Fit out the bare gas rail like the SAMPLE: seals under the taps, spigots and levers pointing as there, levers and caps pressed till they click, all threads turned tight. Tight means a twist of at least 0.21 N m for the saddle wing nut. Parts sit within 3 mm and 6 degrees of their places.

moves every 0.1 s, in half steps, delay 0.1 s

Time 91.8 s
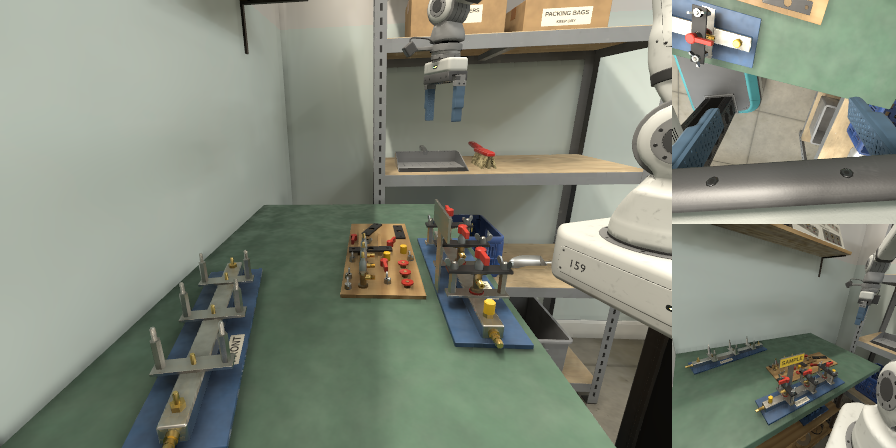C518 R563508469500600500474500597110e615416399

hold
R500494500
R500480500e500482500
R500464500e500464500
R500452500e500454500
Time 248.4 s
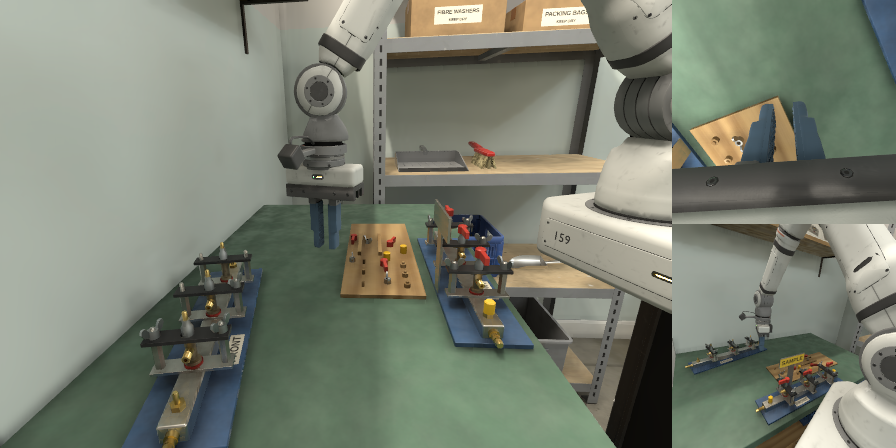C518 R497553385499600500406499534015e556421381

R583506545500468500500
R570506539500472500500
R556508531502478499500
R542510522502482499500
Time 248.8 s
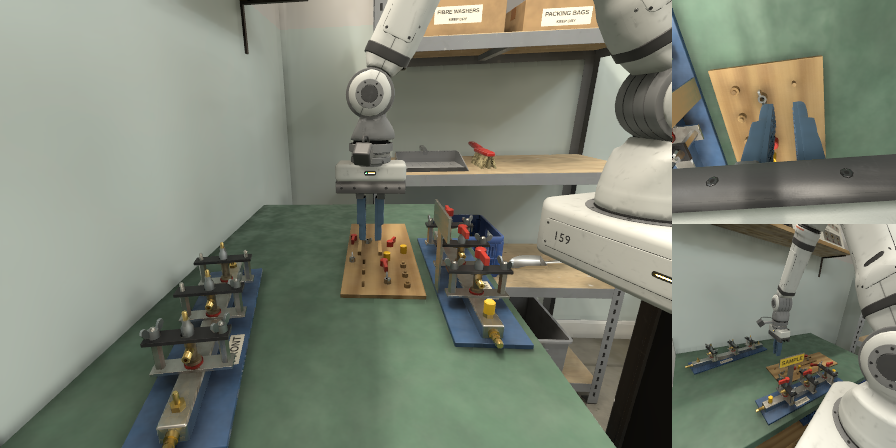C518 R515554394499600499401499510015e564416386

R527510515500488500500
R517510509499492498500
R509508504
hold
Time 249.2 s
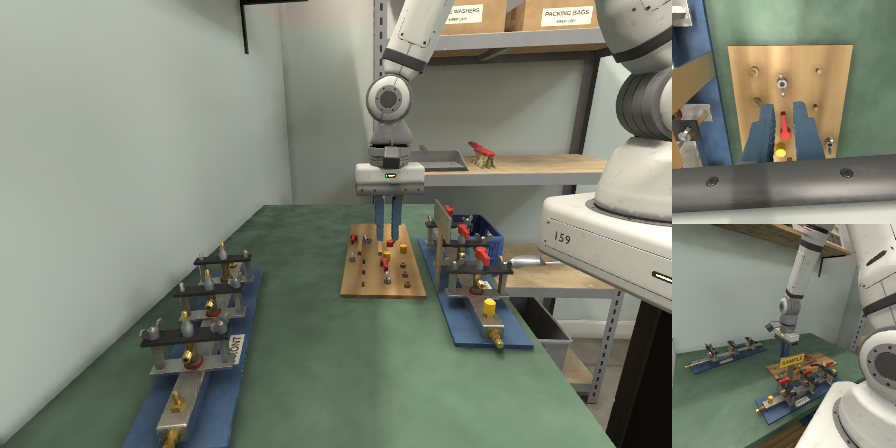C518 R522556398500600500400500500015e565415388

R500500500
hold
hold
R500510500
R500522500
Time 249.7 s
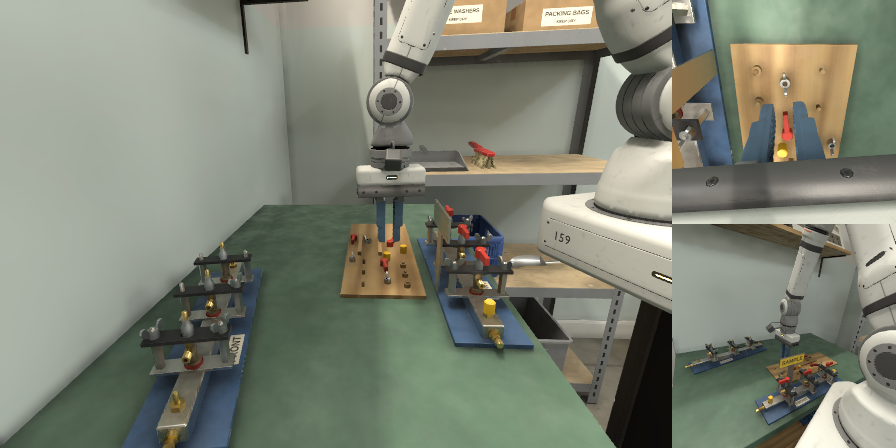C518 R522557398500600500400500500015e565415388

R498534501
R497540502
R498544501
R500544500
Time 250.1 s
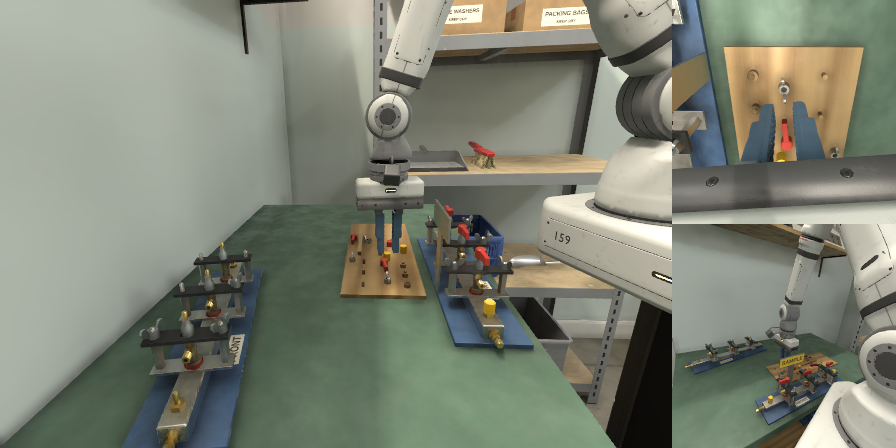C518 R522563398500600500400500500015e559419390

R502540499
R500534500
R500526500501498502500
R500520500
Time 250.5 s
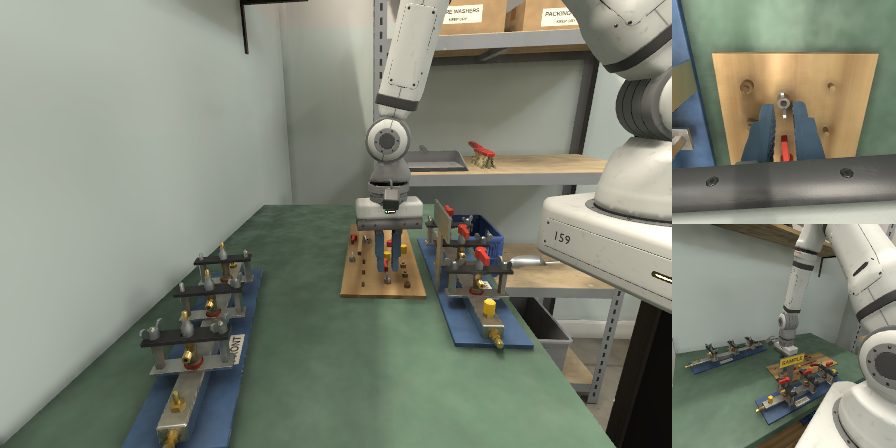C518 R522572398500600500400500500015e552425391

R500512500500500500500
R500506500
hold
hold
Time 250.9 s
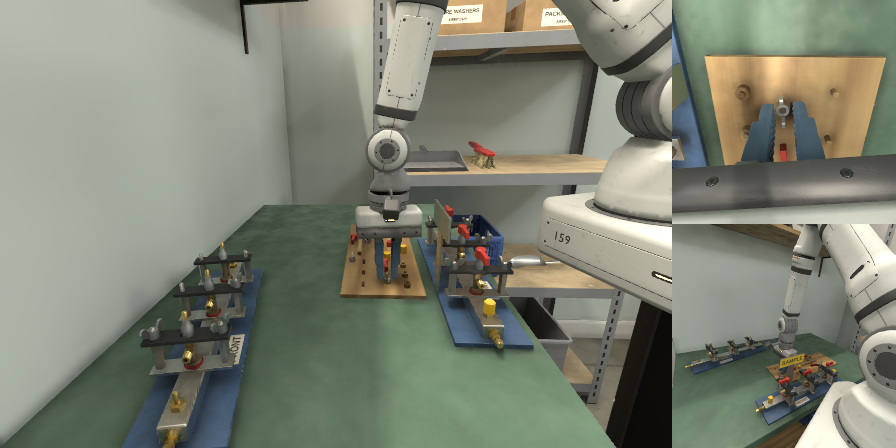C518 R522575398500600500400500499015e550428392

R500498500500500500485
R500500500
hold
hold
hold
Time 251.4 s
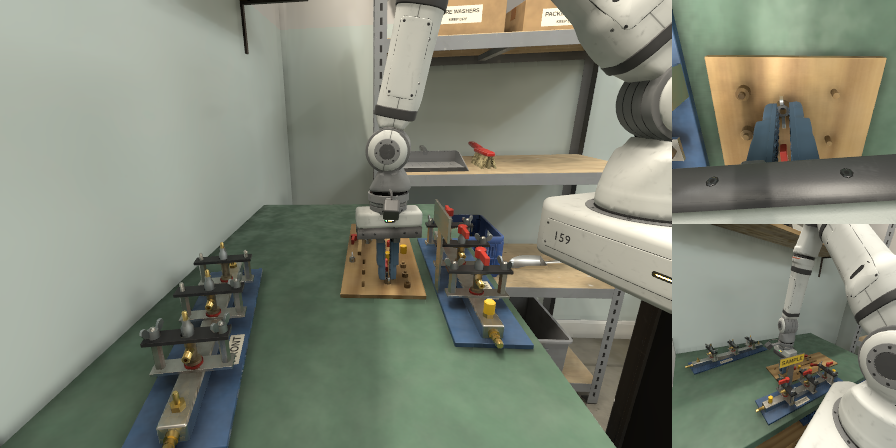C518 R522575398500600500400500499004e550428392

hold
hold
hold
R500484500
R500466500
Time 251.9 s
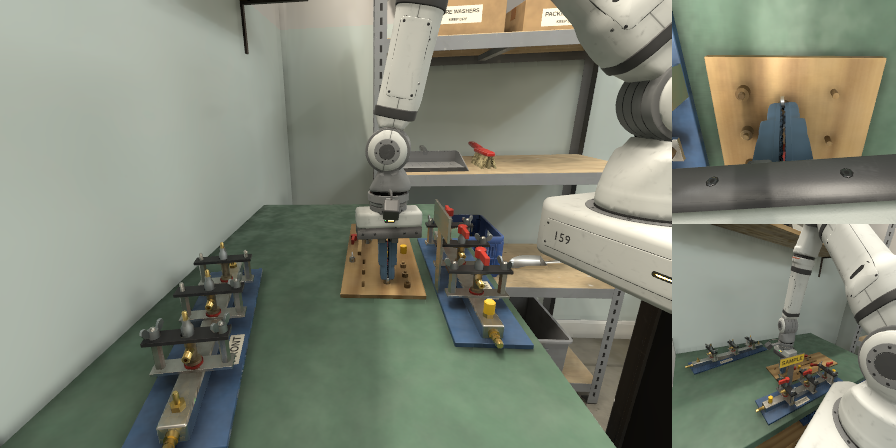C518 R522575398500600500400500499002e550428392

R502444499
R499428498
R484420493
R463424484500498500500
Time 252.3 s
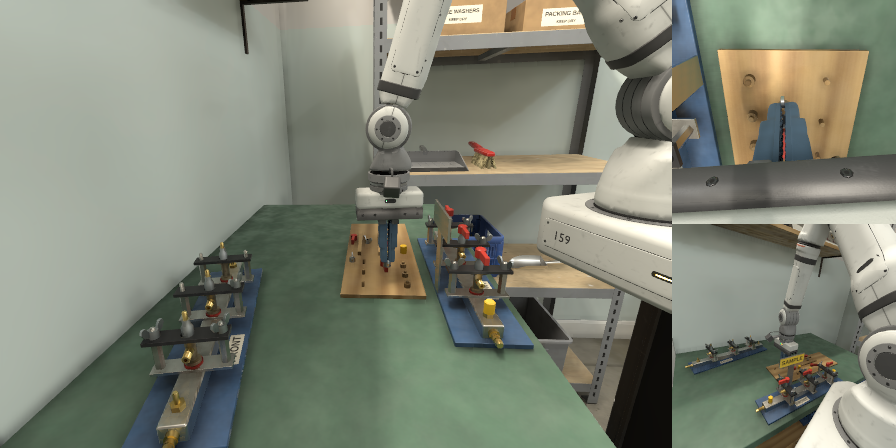C518 R522564398500600500400500499002e558420390

R436444472
R415464463500496500500
R406476459
R403480458500496500500
